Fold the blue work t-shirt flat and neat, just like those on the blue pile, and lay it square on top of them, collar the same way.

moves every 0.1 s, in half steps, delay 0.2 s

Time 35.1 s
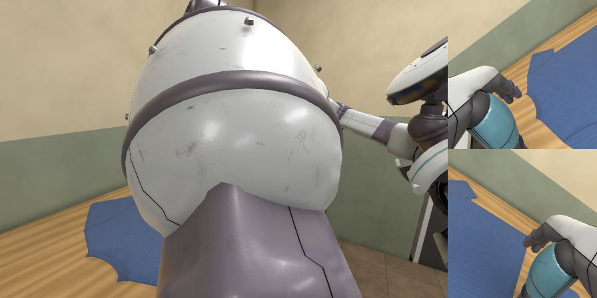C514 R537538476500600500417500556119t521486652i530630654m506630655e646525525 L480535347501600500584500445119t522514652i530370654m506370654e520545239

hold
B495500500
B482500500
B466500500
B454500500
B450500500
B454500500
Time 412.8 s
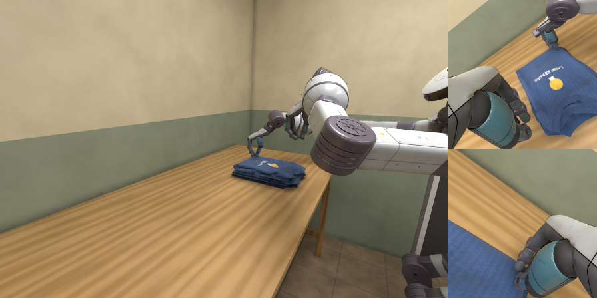C514 R553588582500600501415500552004t521546654i530571655m506570655e689548582 L589543494512599493582486445004t521454653i530430655m506429655e576528381

R502476452500478500500t501500500e502488502
R503478440500474500500e502490502
R506482434498472500500e502494502
R506490434498472500500
R506500438500474500500
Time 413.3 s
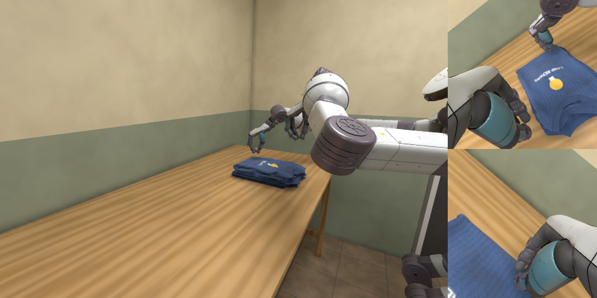C514 R554580570500600501406500535004t522546653i529571655m506570655e689545583 L589543494512599493582486445004t521454653i530430655m506429655e576528381

R507510444500476500500
R505516454498480500500
R504520460498482500500
R505520466498486500500
R504516472498488500500
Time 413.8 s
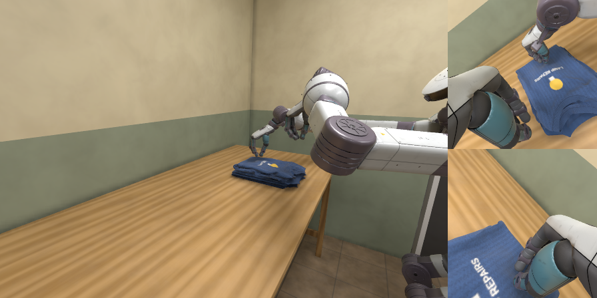C514 R555582555500600501401500513004t522546653i529571655m506570655e690547583 L589543494512599493582486445004t521454653i530430655m506429655e576528381

R503508484
hold
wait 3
R500502500
R500508500
R500510500
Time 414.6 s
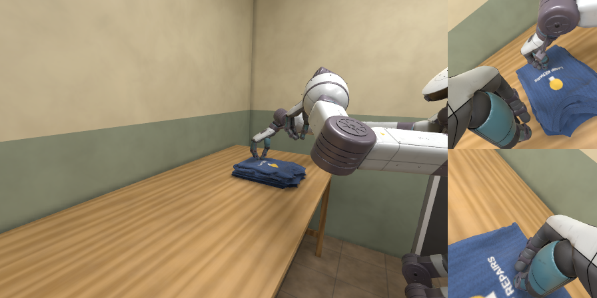C514 R556585550500600500400500506004t522546654i529571655m506570655e690550582 L589543494512599493582486445004t521454653i530430655m506429655e576528381

R500512500
R500512500
R500512500e498500500
R500510500e498498500
R500510500
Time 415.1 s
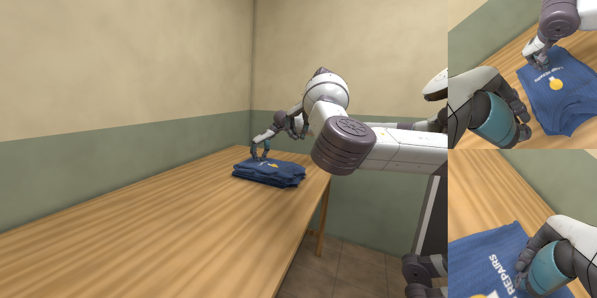C514 R556587550500600500400500506004t522546653i529571655m506570655e690551582 L589543494512599493582486445004t521454653i530430655m506429655e576528381

R500514500
R500512502
R500512502
R500512500
R500512500
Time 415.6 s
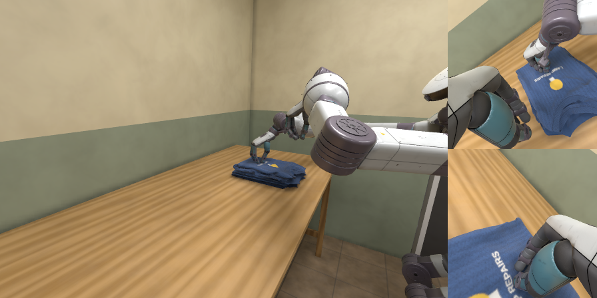C514 R556590550500600500400500506003t522546653i529571655m506570655e690552582 L589543494512599493582486445004t521454653i530430655m506429655e576528381

R500512500t499499500
R500512500
R500510500
R500500500i501499500
hold
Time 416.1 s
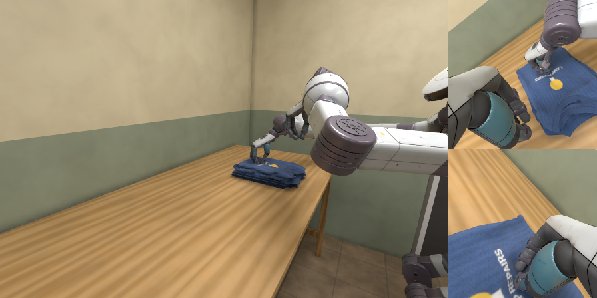C514 R556593550500600500400500506004t521546653i529570655m506570655e690553582 L589543494512599493582486445004t521454653i530430655m506429655e576528381

hold
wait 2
Rt500499500m499500500
Ri499501500
R500490500
R502476500
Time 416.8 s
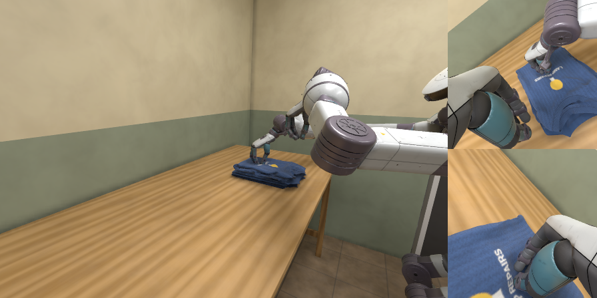C514 R556593550500600500400500506003t521546653i530570655m505570654e690553582 L589543494512599493582486445004t521454653i530430655m506429655e576528381

R504464501
R506458499500502498500m501500500
R512460498
R519468495500504500500
R537478494500508500500
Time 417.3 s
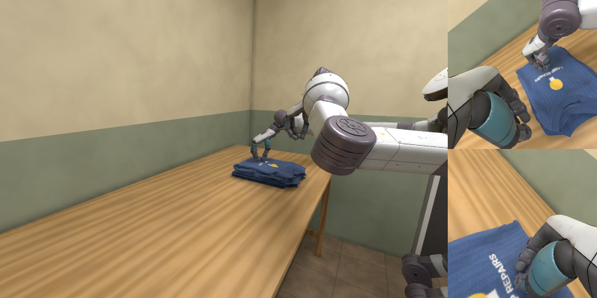C514 R557585550500600500400500507004t521545653i529570655m506570654e690550583 L589543494512599493582486445004t521454653i530430655m506429655e576528381

R554480490500510500500e537488522
R566482490500512500500e548486528
R573486489498514500500e549490526
R571496489498514498500e549496524
R562500490500512498500
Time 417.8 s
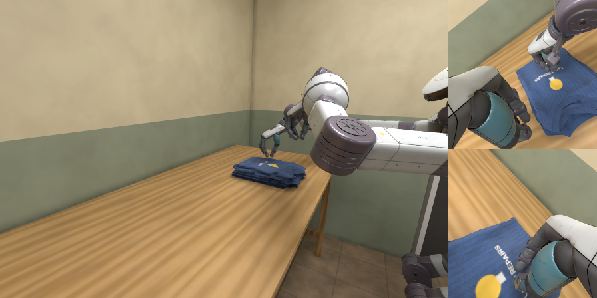C514 R570579548500600500401500516004t521545653i529570655m506570654e698547588 L589543494512599493582486445004t521454653i530430655m506429655e576528381

R556508489500510498500
R553512488498510498500
R548516489498508498500
R542518492500508498500
R533518493500506500500
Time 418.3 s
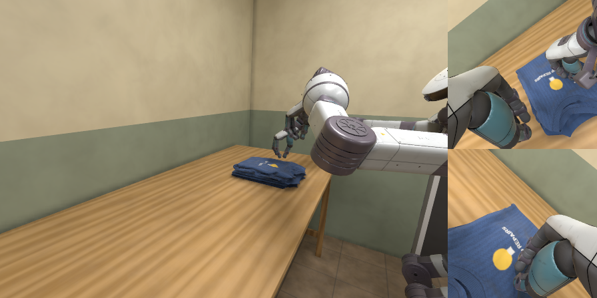C514 R587580544500600500404500527004t521545653i529570655m506570654e710548593 L589543494512599493582486445004t521454653i530430655m506429655e576528381

R528516492500506500500
R517508497e510496504
R506502499
hold
hold
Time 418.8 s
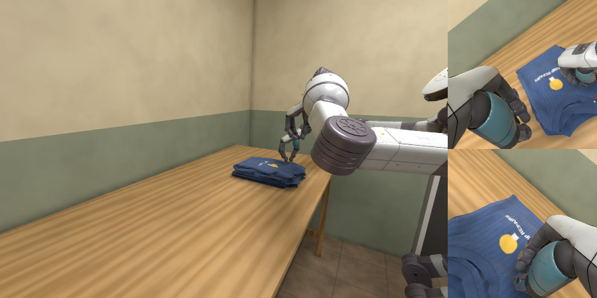C514 R594584543500600500405500532004t521545653i529570655m506570654e716550595 L589543494512599493582486445004t521454653i530430655m506429655e576528381

hold
R500504500
R500508498
R500512498
R498512500
R500512500
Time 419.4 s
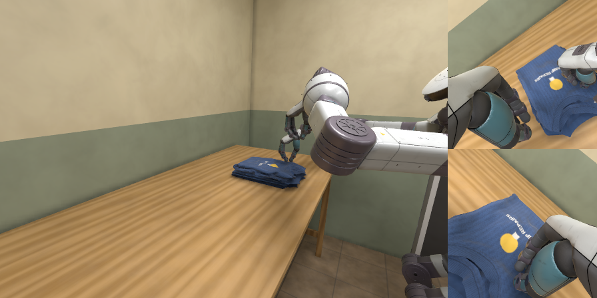C514 R594585543500600500405500531004t521545653i529570655m506570654e716550595 L589543494512599493582486445004t521454653i530430655m506429655e576528381

R500512500
R500512500
R500512500
R500512500
R500512500
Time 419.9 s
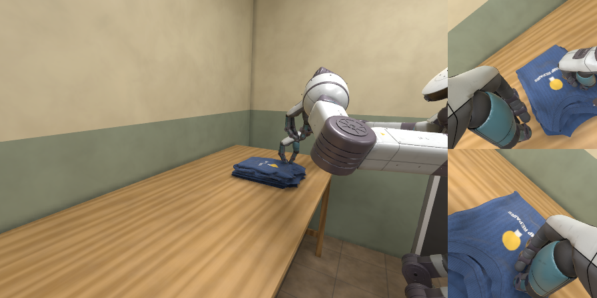C514 R594588543500600500405500531004t521545653i529570655m506570654e716551595 L589543494512599493582486445004t521454653i530430655m506429655e576528381

R500510500
R500510500
R500512500
R500512500
R500512500
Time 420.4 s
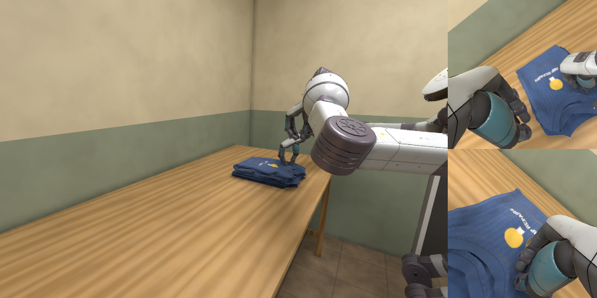C514 R594591543500600500405500531004t521545653i529570655m506570654e717553595 L589543494512599493582486445004t521454653i530430655m506429655e576528381

R500512500
hold
R500504500i501500500
Rt500501500
hold
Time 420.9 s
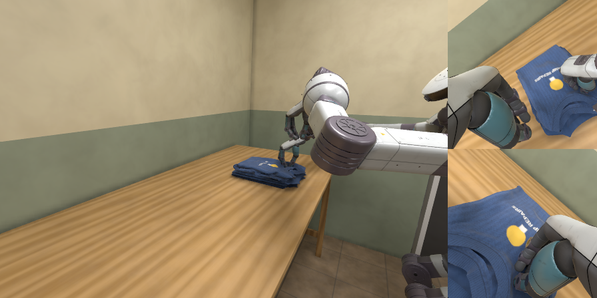C514 R594594543500600500405500531004t521545653i530570655m506570654e717555595 L589543494512599493582486445004t521454653i530430655m506429655e576528381

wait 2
R500486500m499500500
R500472500498502498500e496480501
R502460500i499500500e496474501
R504454501500504500500e496474501
R506448501m501500500
R506444501500504500500
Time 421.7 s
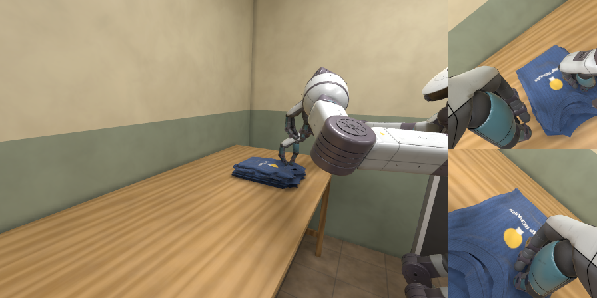C514 R594589543501600499405501532003t521546653i530570655m505570654e716551595 L589543494512599493582486445004t521454653i530430655m506429655e576528381

R510440502500506500500
R514440502500508498500
R521438505498508498500e506462503
R529436507499508496500
R537436510499510496500
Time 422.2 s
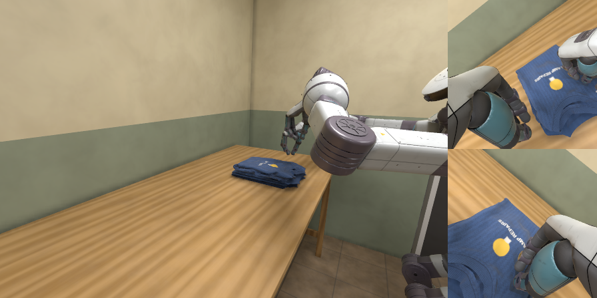C514 R597573543501600500407501537003t521546653i529570655m506570654e716545595 L589543494512599493582486445004t521454653i530430655m506429655e576528381

R541442509497510493500
R547444511497510493500
R549446512497510491500
R551452512497510491500e525468506
R551458512497510493500e531470507
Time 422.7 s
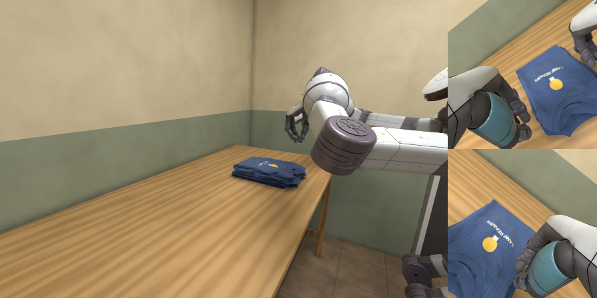C514 R607557545504600497411505545003t521546653i529570655m506570654e720536597 L589543494512599493582486445004t521454653i530430655m506429655e576528381

R549464512497508493500
R545468511497508493500
R539476510497508493500
R531480509497506493500
R517488505
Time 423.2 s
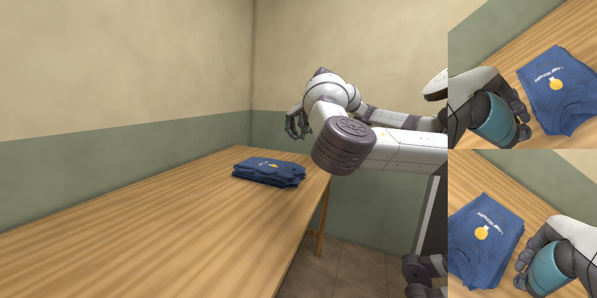C514 R621545548509599494416511553003t521546653i529570655m506570654e728529598 L589543494512599493582486445004t521454653i530430655m506429655e576528381

hold
hold
hold
R502500500t500496500i500503500m500503500 L500498498t500503500i500497500m500498500
R504498501t500493500i500507500m500507500 L501498496t500507500i500493500m500494500
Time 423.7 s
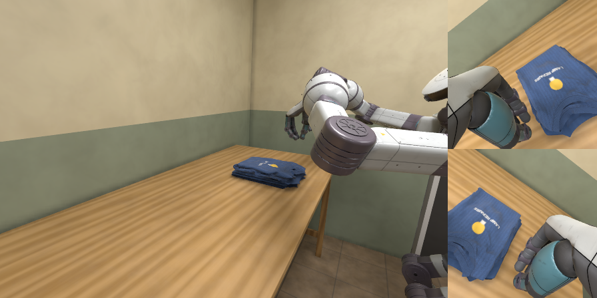C514 R626543550512599492418514555003t521546653i529570655m506570654e730528599 L589543494512599493582486445004t521454653i530430655m506429655e576528381

R506498501t500490500i500510500m500510500 L501498494t500509500i500491500m500491500
R506498501t500489500i500511500m500511500 L499498492t500511500i500489500m500490500
R506498501t500489500i500511500m500511500 L500496490t500511500i500489500m500489500
R506496501t500489500i500511500m500511500 L500496490t500511500i500489500m500489500
R508496501t500489500i500510500m500511500 L502496490t500511500i500489500m500489500
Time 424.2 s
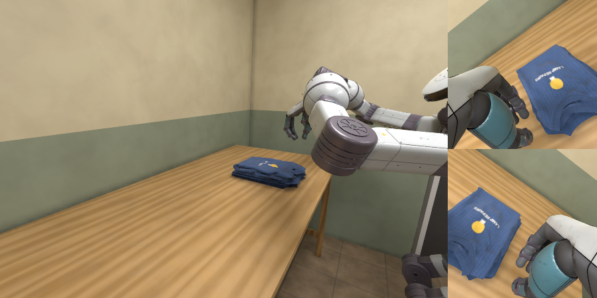C514 R627542550512599492418514555024t521536653i529580655m506580654e731528599 L589543493512599493582486445022t521463653i530421655m506420655e576528380

R510496502t500489500i500510500m500510500 L502496490500500502500t500511500i500489500m500489500
R510496504500500502500t500489500i500511500m500510500 L502496490t500511500i500489500m500489500
R510494504t500488500i500511500m500510500 L500496488t500511500i500490500m500489500
R510496502t500488500i500511500m500511500 L500494488t500512500i500490500m500490500
R510496502502500500500t500489500i500511500m500511500 L500494486502500500500t500512500i500490500m500490500
